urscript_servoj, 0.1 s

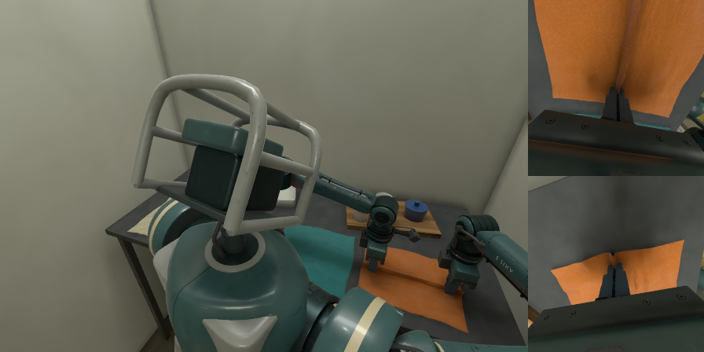R joints 95 57 -97 96 -88 87 -68, 479 -303 13, 0 0 -100, -96 -30 0, 2. L joints 99 -7 -102 74 102 -80 6, 423 -119 13, 0 0 -100, -96 -28 0, 2. Torso joints 253. Base. Camera -156 -260 635, 62 61 -49, 67 -74 -6
servoj([1.6494, 0.9884, -1.6975, 1.6831, -1.5366, 1.5104, -1.1807]) # right
rq_move(251) # right
servoj([1.7239, -0.1294, -1.7819, 1.3003, 1.7802, -1.3901, 0.1082]) # left
rq_move(251) # left
set_torso([0.253])
set_base([0.000, 0.000, 0.0000])

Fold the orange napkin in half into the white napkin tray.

servoj([1.6672, 0.9873, -1.6861, 1.6777, -1.5212, 1.5364, -1.1814]) # right
rq_move(255) # right
servoj([1.7399, -0.1254, -1.7637, 1.3030, 1.7896, -1.4097, 0.0995]) # left
rq_move(255) # left
set_base([0.000, 0.000, 0.0001])
